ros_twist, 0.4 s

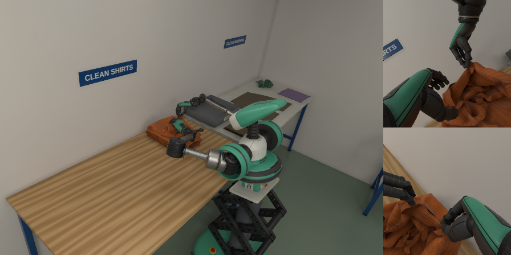R 721 -101 983, 17 23 -96, 85 46 26, 0, tips 16 38 122, 21 45 124, 6 47 125, -13 47 122, -28 49 109. L 649 1 952, 69 -20 -69, -68 14 -72, 62, tips 15 -9 125, 21 -86 126, 4 -86 125, -12 -86 122, -27 -86 109. Base. Camera -441 1274 1964, 51 -69 -51, -75 -65 11

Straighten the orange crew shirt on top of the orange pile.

right_twist: {linear: {x: 0.000, y: 0.000, z: 0.000}, angular: {x: 0.00, y: 0.00, z: 0.00}}
right_gripper: {position: 0.000}
right_thumb: {thumb_x: 0.000, thumb_y: 0.000, thumb_z: 0.000}
right_index: {index_x: 0.000, index_y: 0.000, index_z: 0.000}
right_middle: {middle_x: 0.000, middle_y: 0.000, middle_z: 0.000}
right_ring: {ring_x: 0.000, ring_y: 0.000, ring_z: 0.000}
right_little: {little_x: 0.000, little_y: 0.000, little_z: 0.000}
left_twist: {linear: {x: 0.007, y: 0.003, z: 0.027}, angular: {x: 0.04, y: 0.26, z: -0.02}}
left_gripper: {position: 0.067}
left_thumb: {thumb_x: 0.000, thumb_y: 0.000, thumb_z: 0.000}
left_index: {index_x: 0.000, index_y: 0.000, index_z: 0.000}
left_middle: {middle_x: 0.000, middle_y: 0.000, middle_z: 0.000}
left_ring: {ring_x: 0.000, ring_y: 0.000, ring_z: 0.000}
left_little: {little_x: 0.000, little_y: -0.002, little_z: 0.000}
cmd_vel: {linear: {x: 0.000, y: 0.000}, angular: {z: 0.000}}
